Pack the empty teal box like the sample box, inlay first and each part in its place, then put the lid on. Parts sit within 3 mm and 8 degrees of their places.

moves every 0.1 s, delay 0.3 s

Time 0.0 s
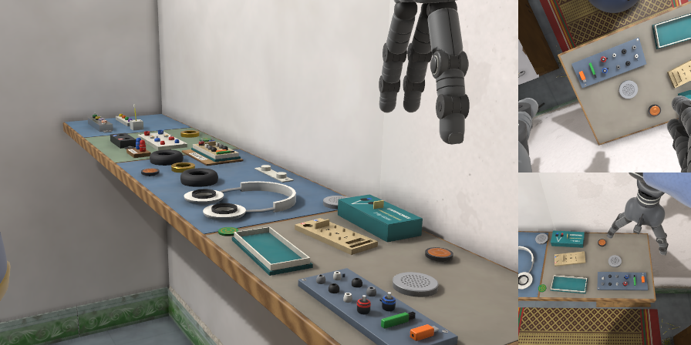C515 R540524417500600500494500600152t500408677i515590678m485590678e485421324

R499500501
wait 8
R498501502t500501500i500499500m500499500
R497503506t500509500i500491500m500491500
R496506510500499500500t500512500i500488500m500488500
R496507513500498500500t500511499i500489499m500489499
R496508514500498500500t500508499i500490499m500490499
R495509517500497500500t500507500i500489500m500489500
R494511519500497500500t500506500i500488500m500488500
R493512521500497500500t500506500i500488500m500488500
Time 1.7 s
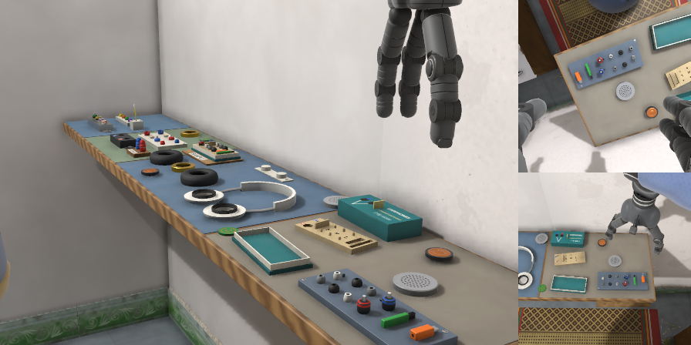C515 R539526421500600500492500600136t500420677i515578678m485578678e486421326

R493513522500496500500t500507500i500488500m500488500e507503516
R493513523500495499500t500508500i500488500m500488500e506502517
R492513524500495499500t500508500i500488500m500488500e507504517
R492514524501495500500t500509500i500488498m500488498e509506517
R493514524501495500500t500509500i500488493m500488493
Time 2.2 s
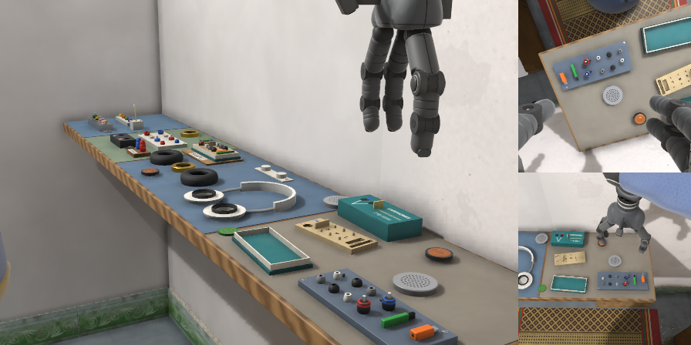C515 R537531430499600499487501599108t500430677i515561678m485561678e490423333

R493514524500494500500t500510500i500488488m500488488
R492514525500494500500t500510500i500487485m500487485
R492514525500494500500t500510499i500489489m500489489
R492514524501494500500t500512491i500490494m500490494
R492514525501494500500t500512486i500491498m500491498e506505520
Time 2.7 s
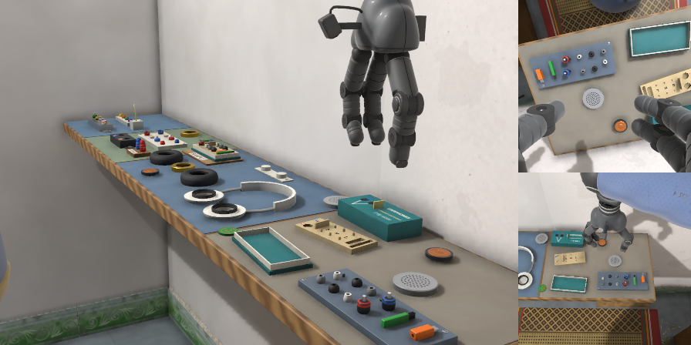C515 R534539442500600499477501597075t500443677i515541671m485541671e494426343

R493514524500494500500t500512484i500488499m500488499
R493514525500494499500t500510489i500494499m500494499
R493514524501494499500t500508495i500495500m500495500
R492514524501493500500t500507499i500497500m500497500
R492514524500494500500t500506500i500497500m500497500
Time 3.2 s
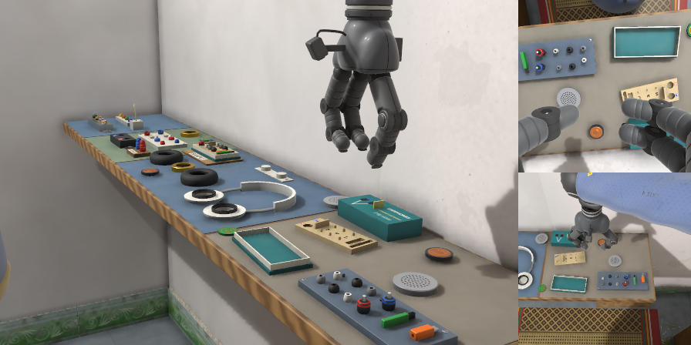C515 R530546455500600499466501594040t500462664i515525660m485525660e497428355

R492514524500494500500t500506500e502505524
R493514524500494500500t500506500
R493514524501494500500t500505500
R493514524501495500500t500505500
R492514524500495499500t500502499i500498499m500498499
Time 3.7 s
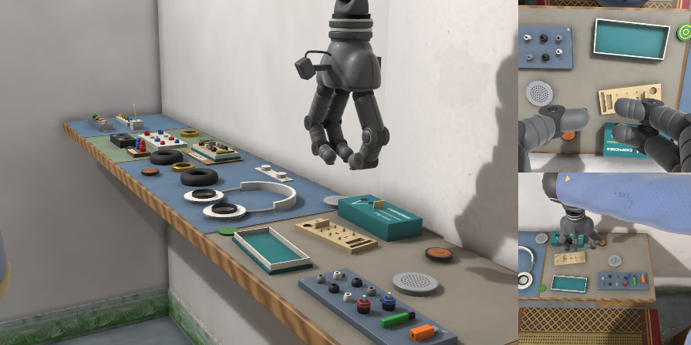C515 R527553468500600499456500590023t500473658i515519660m485519660e500432367

R493514524500495499500t500502500i500499500m500499500
R493514521501496500500t500502499i500498499m500498499
R494516517501497500500t500501501i500501501m500501501e502508517
R495516515500497500500
R495515515500497500500
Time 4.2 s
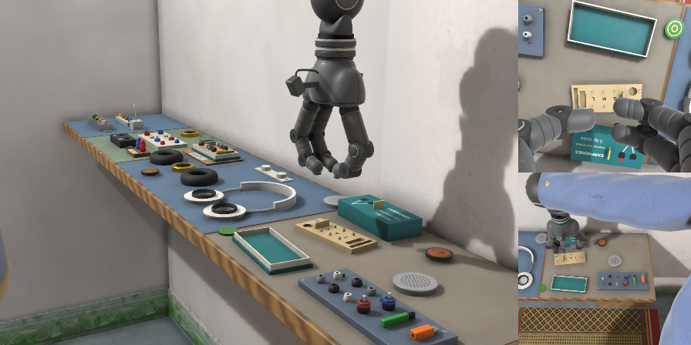C515 R523560480500600499447501585016t500479658i515518659m485518659e501436379

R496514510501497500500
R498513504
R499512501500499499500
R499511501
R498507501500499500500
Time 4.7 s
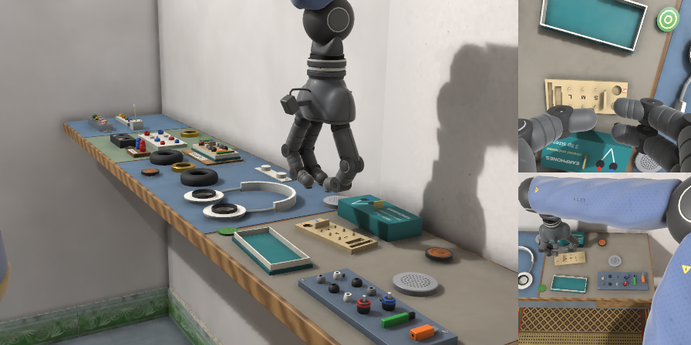C515 R521568488500600500442500582016t500480659i515519660m485519660e503441387

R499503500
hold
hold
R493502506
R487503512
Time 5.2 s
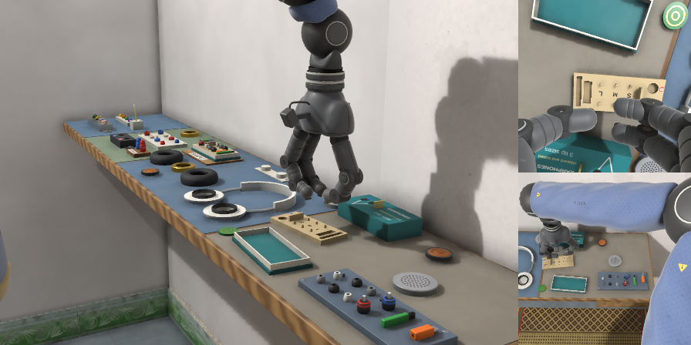C515 R521572488500600500441500581016t500480659i515519660m485519660e504443388

R482504516500501500500
R481503517
R483504515500501500500e496501515
R486504513
R492502507
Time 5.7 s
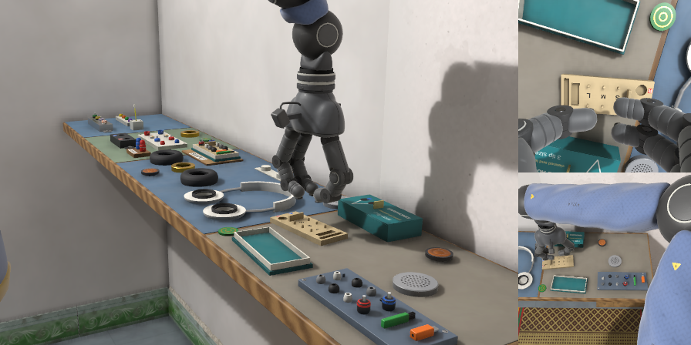C515 R517573492500600500441500581016t500480659i515519660m485519660e504444391

hold
hold
hold
hold
hold
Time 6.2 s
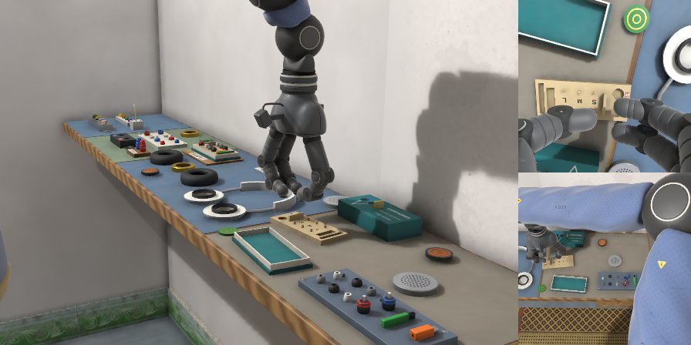C515 R511574497500600500442500582016t500480659i515519660m485519660e502445396

R498501501
hold
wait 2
R499506500
R499512501
R499516501
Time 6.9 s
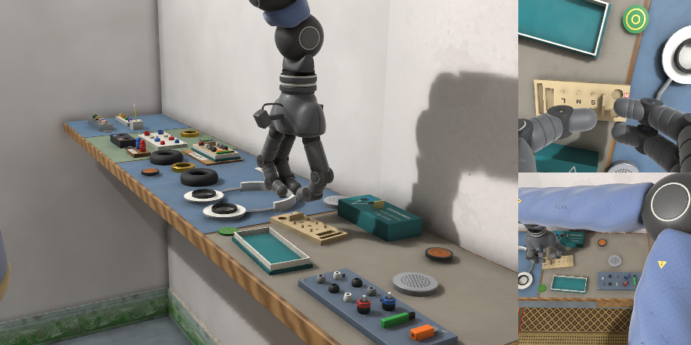C515 R511574497500600500442500582016t500480659i515519660m485519660e503445396

R499516500
R499513500
R499509500
R499505500
hold
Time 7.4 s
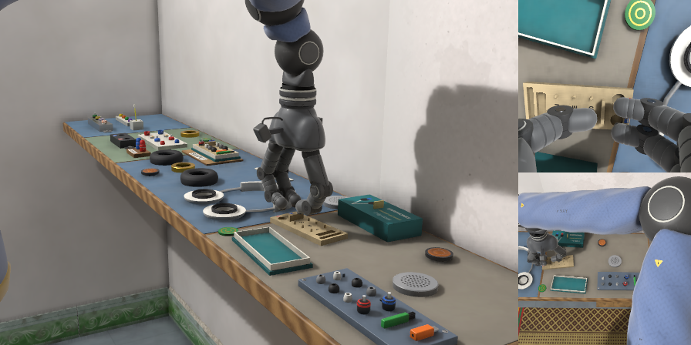C515 R511581498500600500442500582016t500480659i515519660m485519660e504449398

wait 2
R499501500
R499503500
R499505500
R499506500
R500505500
R500505500
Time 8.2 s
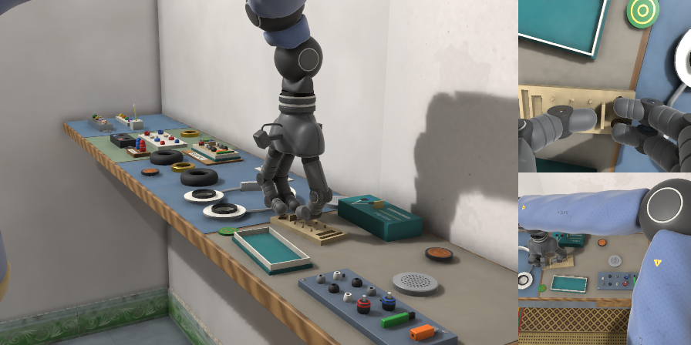C515 R511583497500600500442500582016t500480659i515519660m485519660e505450398

R499500500
Rt500499500
hold
hold
hold
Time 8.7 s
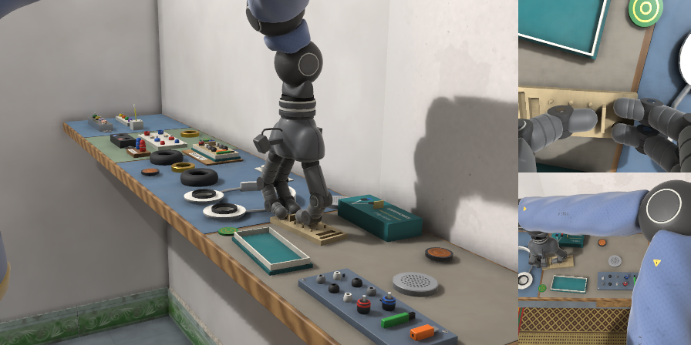C515 R511584497500600500442500582015t500480659i515519660m485519660e506451398

hold
R500500501
Rt500504500i500495500m500495500
R499500500t500505500
Rt500505500i500495500m500495500
R499500500t500504500i500494500m500494500
Rt500503500i500495500m500495500
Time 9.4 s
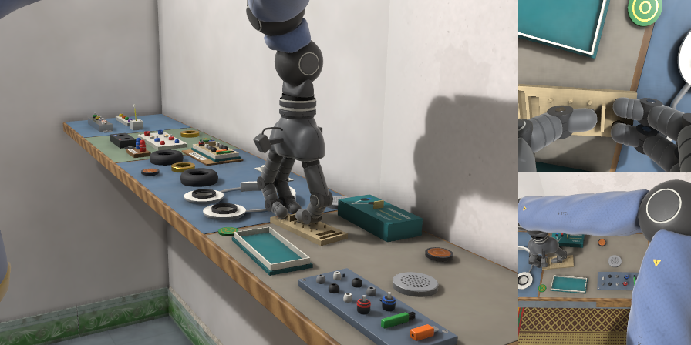C515 R511584498500600500442500582013t500481659i515517660m485517660e506451398

Rt500503500i500494500m500494500
Rt500501500
Rt500501498i500498498m500498498
Rt500504497i500497497m500497497
Rt500507495i500496496m500496496
hold
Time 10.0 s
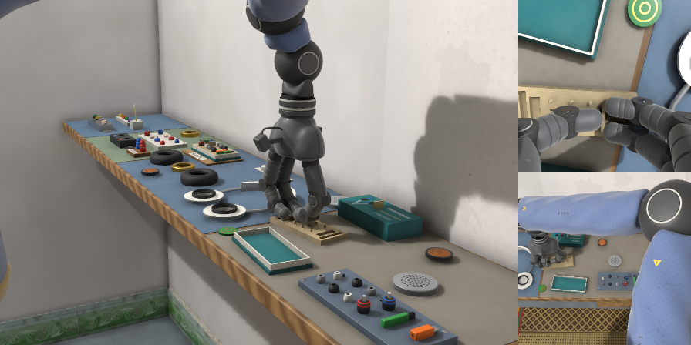C515 R511584498500600500442500582001t500486659i515509661m485509661e506451398

Ri500495498m500495498
Rt500506497
R499499500
R499497500
R499495500
R499493500
R499491500
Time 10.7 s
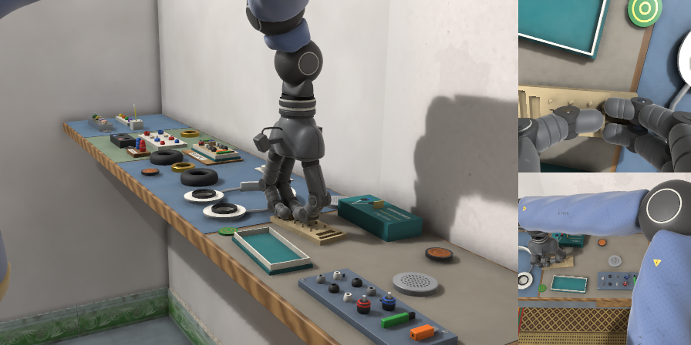C515 R511584497500600500442500582000t500487657i515509660m485509660e506451398

R499491500
R499491500
R499492500
hold
R499499501
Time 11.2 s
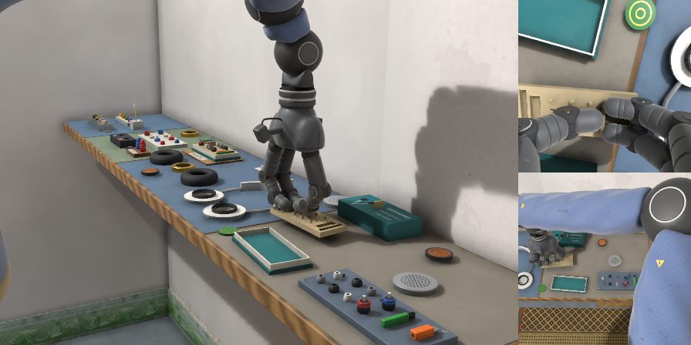C515 R511580497500600500442500582000t500487658i515509660m485509660e505449397

hold
hold
R497493494500501500500
R493487486500502500500
R486488474500506500500e501489472
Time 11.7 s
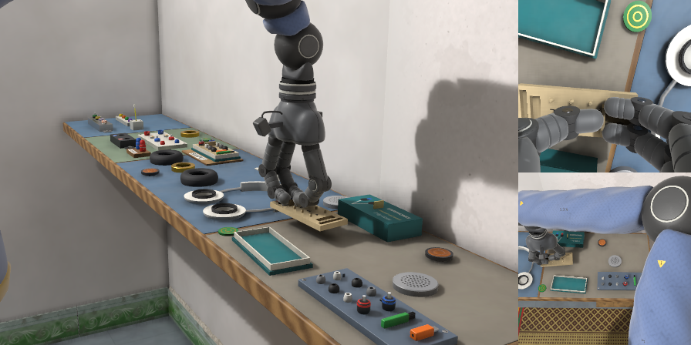C515 R511578498500600500442500582000t500487658i515509660m485509660e504448397

R480495463500509501500e505493463
R478500459501510501500e508497459
R479502461501510501500e508500461
R484507471500507501500e506504474
R489511482499504501500e505506486
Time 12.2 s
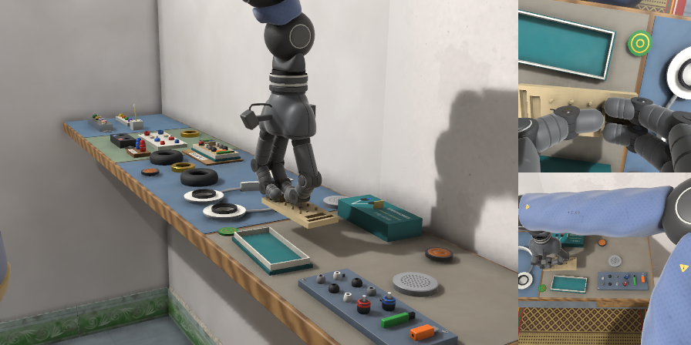C515 R506573487500600500449499586000t500487658i515509660m485509660e505444386

R494508493
R498503499
hold
hold
R498501500500500501500
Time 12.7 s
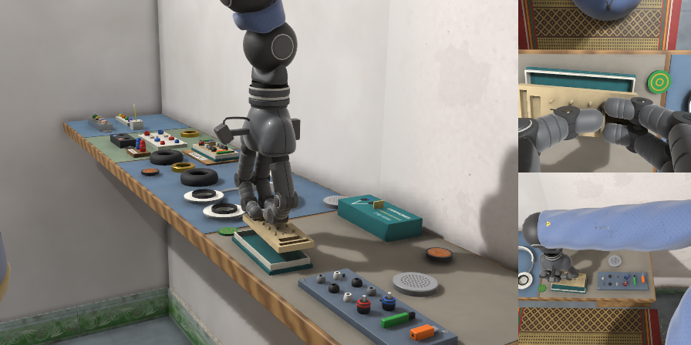C515 R499576474499600502458498591000t500487658i515509660m485508660e508445374

R497503499
R496503499499500502500
R495503499498500502500
R495503499499500502500
R495504499499500502500
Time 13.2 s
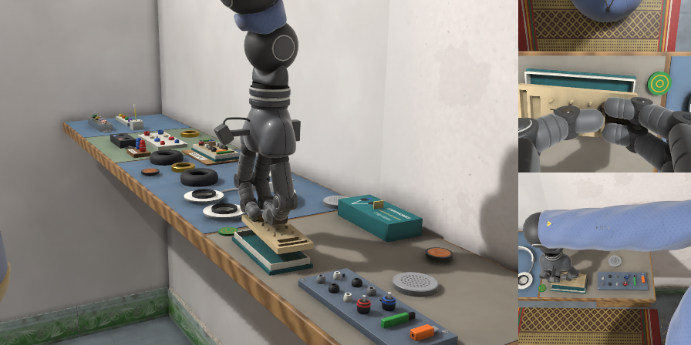C515 R498577474498600501459498591000t500487658i515509660m485508660e508446373

R496504499499499502500
R497505500
R499505501
R499505501
R499504500
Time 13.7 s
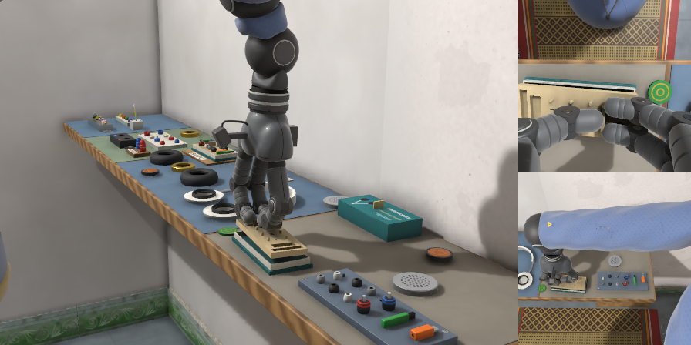C515 R496578473494600499458498591000t500487658i515509660m485508660e509448374

R500502500
R501501500
R501501500
R500502500500500498500
R499502501500500497500
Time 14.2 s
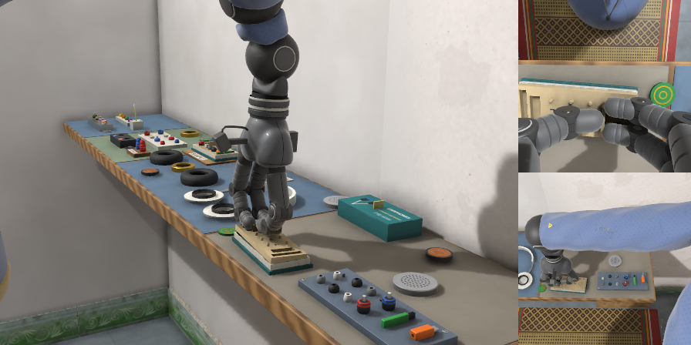C515 R496580473494600499458498591000t500487658i515509660m485508660e510449374

R498503501499500496500
R498504501499501496500
R498504500499500497500
R498504500t500506498i500494497
R499505500500500499500
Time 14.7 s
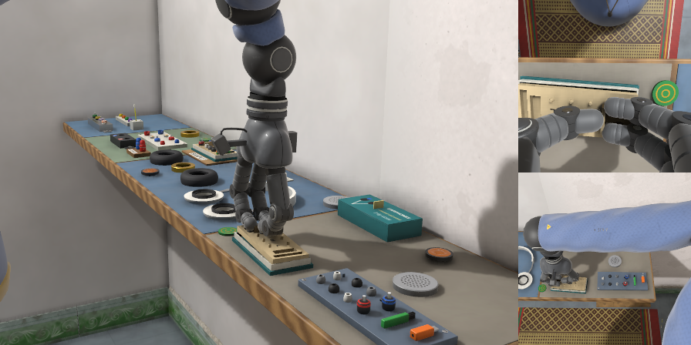C515 R497581473497600499458500591000t500487658i515509660m485508660e509448376

R499505501
R499504501
R499501500
R499500500
hold
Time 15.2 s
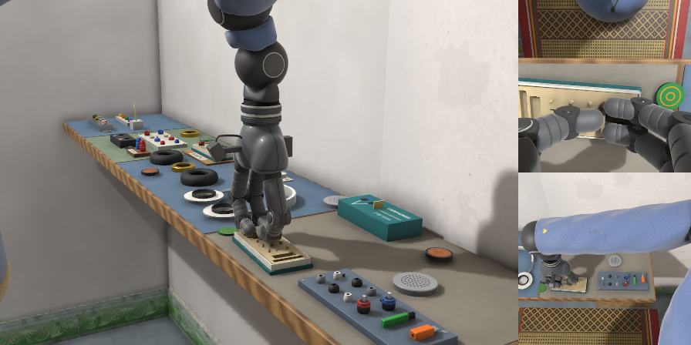C515 R496583473500600498458502591000t500487658i515509660m485509660e509448378

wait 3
Ri500495497
R499501501t500503499i500497499m500498499
Rt500499500i500500501m500501500
Rt500498500i500502500m500502500
Rt500497500i500503500m500503500
Rt500496500i500504499m500504500
Rt500495500i500506500m500506500
Rt500498500
hold
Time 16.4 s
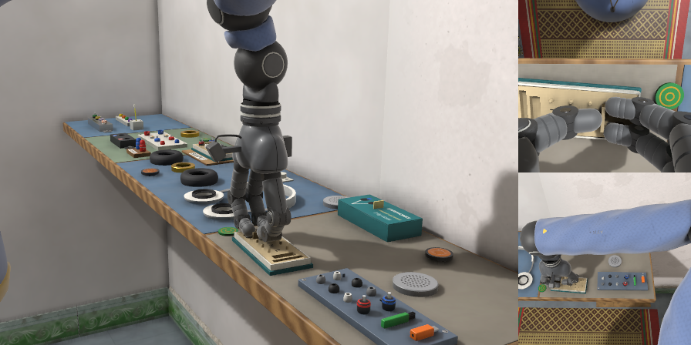C515 R496583473500600498458502591003t500485658i515510660m485511660e509449378

hold
hold
R500493500
R501481499
R507473490i500501500
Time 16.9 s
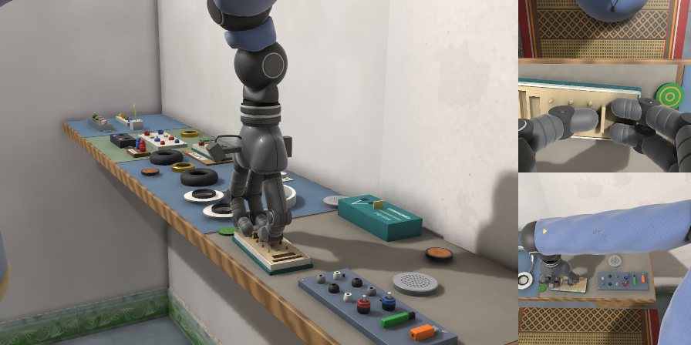C515 R496583473500600498458502591012t500482659i515516660m485516660e509449378

R517473477500499500500
R527477465e494484458
R533484459500499500500e494488454
R535487456500498500500e494491452
R535488455500498500500e494494453
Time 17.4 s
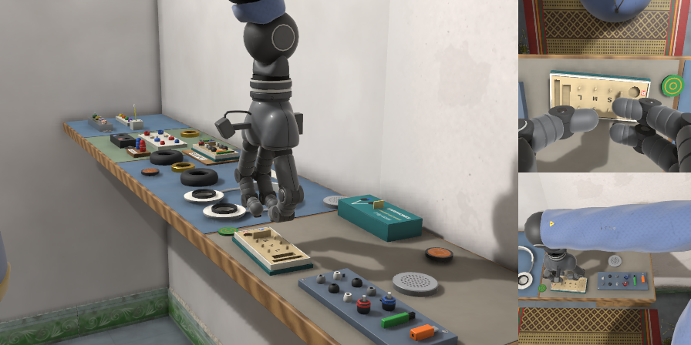C515 R501572466500600499457501590012t500482659i515517661m485516660e507443370

R535487455500498500500e492493456
R535487456e491494459
R534488457500499499500e491496462
R533489459500499499500e490496466
R528490465
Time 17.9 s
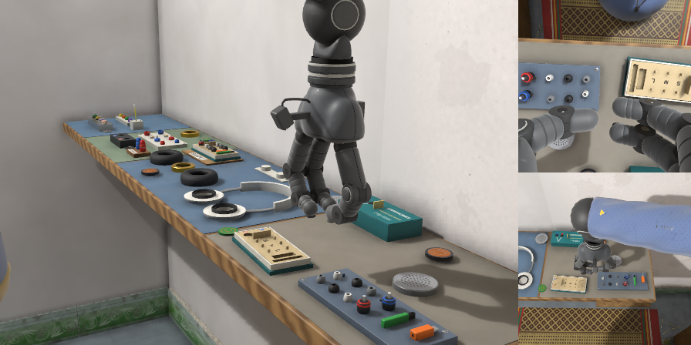C515 R520564443500600500455500589012t500482659i515517661m485516660e504439345

R522492472499499500500
R513495483
R505499493
hold
hold
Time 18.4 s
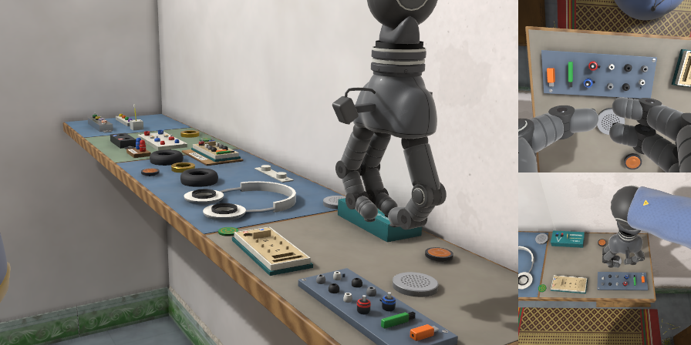C515 R535559424499600501453499588012t500482659i515517661m485516660e499437327

R499502501500499499500
R499510497500494499500
R499521494500488500500t500498500i500501500m500502500
R499531492500480500500e507510498
R498536491500475500500e507510499
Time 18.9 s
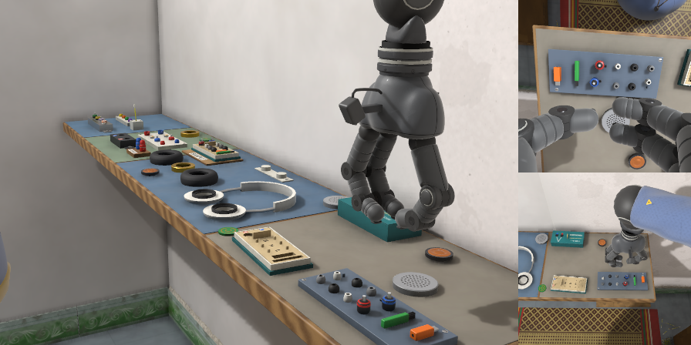C515 R536559423500600500452500587012t500482659i515517661m485516660e499437326

R498532493500478499500
R499524496500485499500
R499513499
R498505501500498500500
R499500501
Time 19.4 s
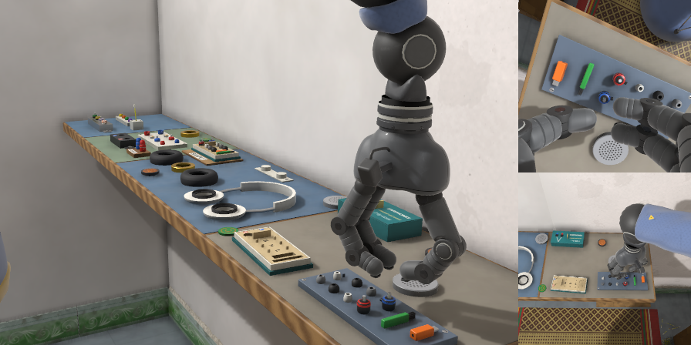C515 R536575419500600500424500565016t500480659i515518661m485518660e502442325

hold
hold
hold
R499507501500504500500
R500512501500507500500
R500513500500505500500
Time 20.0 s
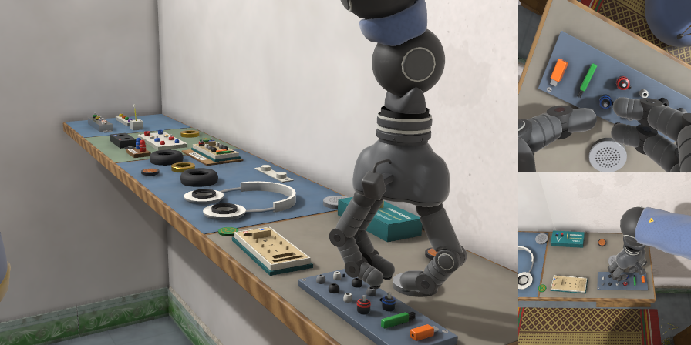C515 R536577418500600500422500562016t500480659i515518661m485518660e503444325

R499510501
R498506501500501500500
hold
hold
Rt500505500i500495500m500496500
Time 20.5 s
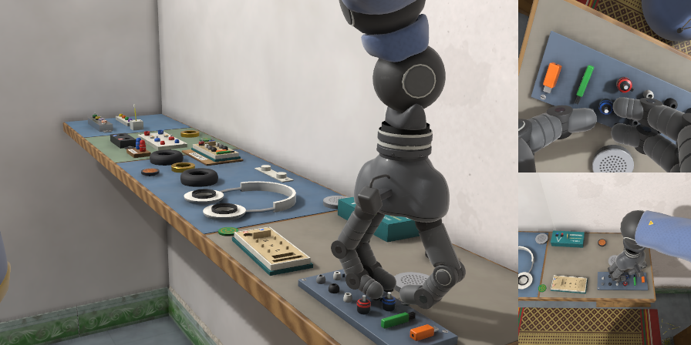C515 R536582418500600500426500567016t500480659i515518661m485518660e506447325

Rt500506500i500494500m500495500
Rm500495500
Rt500499499i500499499m500495499
Rt500499499m500495500
Rm500495500
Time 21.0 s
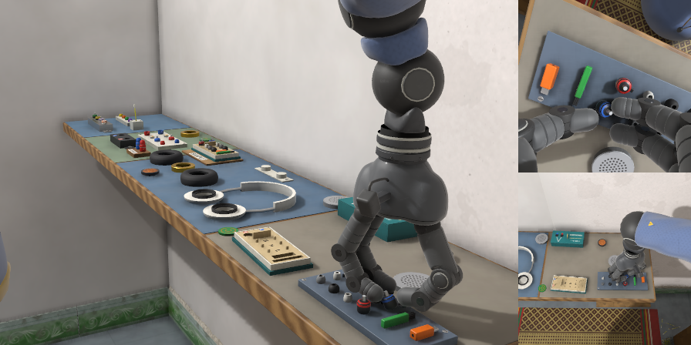C515 R536582418500600500426500568011t500482659i515516661m485516660e506447325

Rm500495500
Rt500503499i500498499m500500499
Rt500505498i500496499m500499499
Rt500506497i500495498m500499498
hold
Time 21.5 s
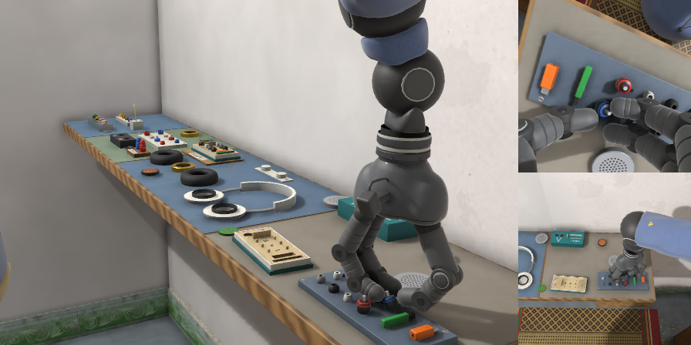C515 R536582418500600500426500568007t500482659i515515660m485509660e506448325

hold
R499499501m500499500
R499498501
R500497501
R500495500e497494502
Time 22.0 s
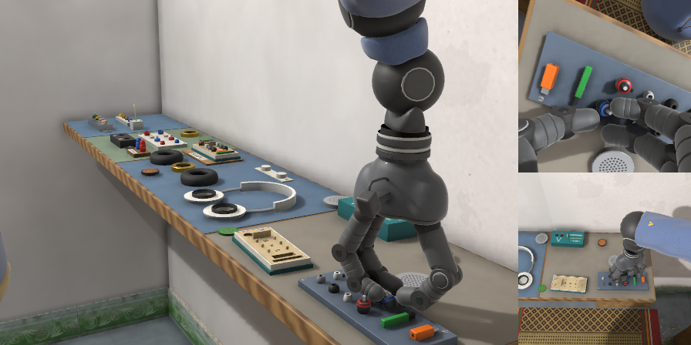C515 R536582418500600500426500568005t500483659i515515660m485507658e506447325

R499493500e496493501
R498490501
R498485502
R497479505
R489480519
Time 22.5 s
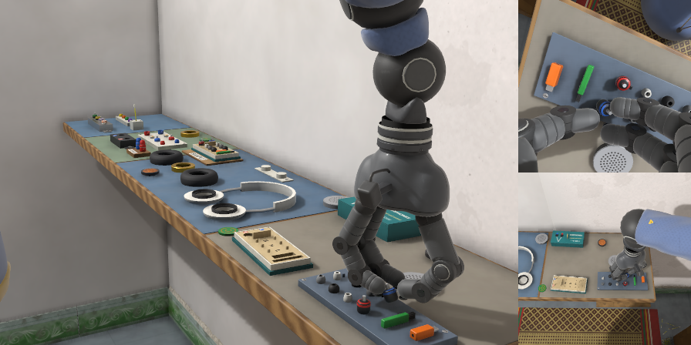C515 R536579418500600500426500568005t500483659i515515660m485507658e505445326

R479485534e499489526
R472494545e503492537
R469498551e506496542
R469501552500499500500e507500543
R469501551e505500544
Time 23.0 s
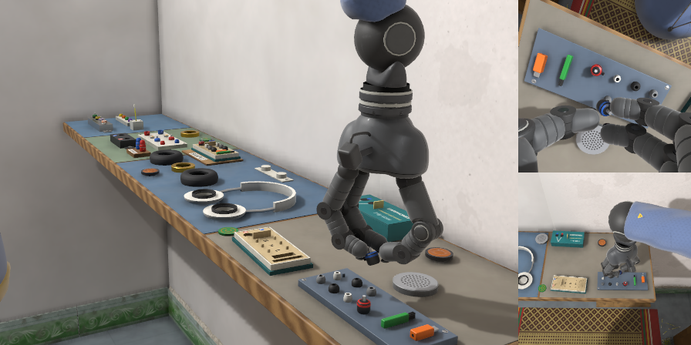C515 R530571428500600500426500568005t500483659i515515660m485507658e502440330

R469501551
R468500552
R468500552e501502547
R469501551500499500500e498501547
R471505547e499505545
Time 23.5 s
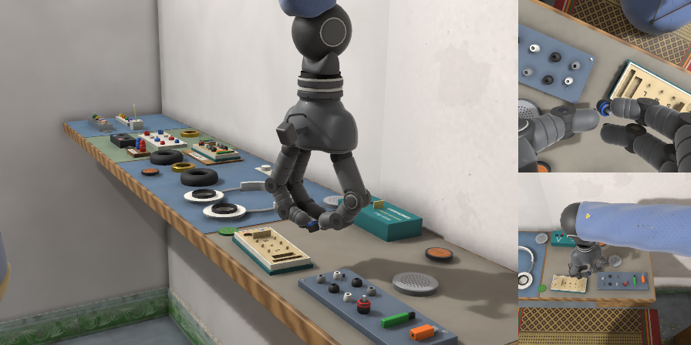C515 R514570455500600500426501567005t500483659i515515660m485507658e505439353

R475511541e501509539
R484517526e504512525
R492521512e507514513
R498515502e506509502
Re503503498
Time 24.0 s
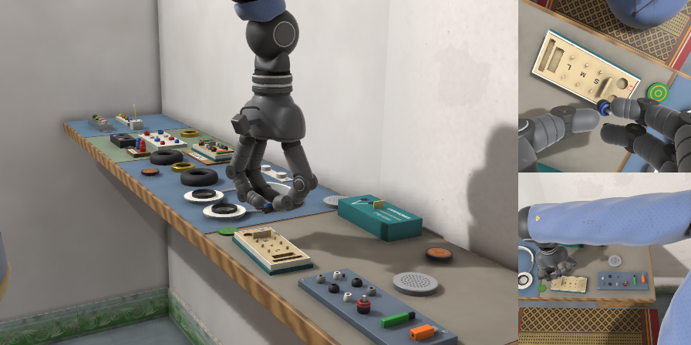C515 R500573479501600499425501566005t500483659i515515660m485507658e504441378

hold
hold
hold
R500503500500498500500
R501505501500497500500
R500507501
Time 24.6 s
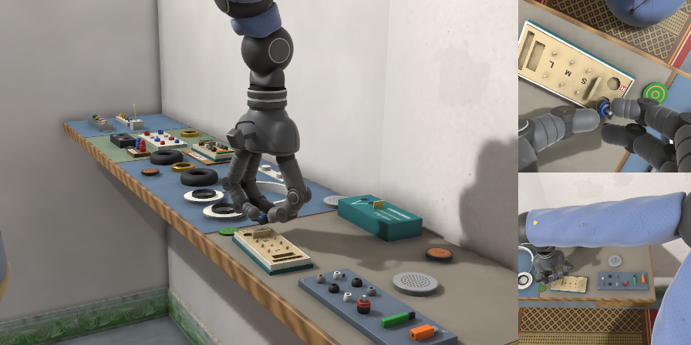C515 R499578480500600500425501566005t500483659i515515660m485507658e506444382

R499507500500499500500
R499506500
R500505500
hold
R499502500
